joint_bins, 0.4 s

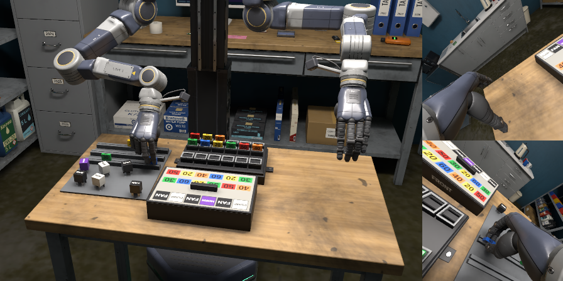R joints 36 58 -103 106 20 -78 77, 457 -64 922, 0 0 -100, 100 3 0, 7, tips 15 31 125, 24 54 126, 7 53 126, -10 40 66, -21 39 59. L joints 76 90 -91 79 88 -52 5, 548 455 1071, 0 -1 -100, -100 -1 0, 96, tips 15 12 123, 21 -106 124, 4 -106 125, -13 -107 122, -28 -104 102. Torso joints 664. Base. Camera 1526 317 1566, -87 -16 -46, -19 98 0

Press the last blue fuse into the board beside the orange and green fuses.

126 131 133 132 133 123 126 0 131 148 121 126 123 125 127 117 124 128 128 125 128 128 126 128 128 128 128 128 128 128 255 128 128 128 128 128 128 128 128 128 128 128 128 128 128 128 128 128 128 128
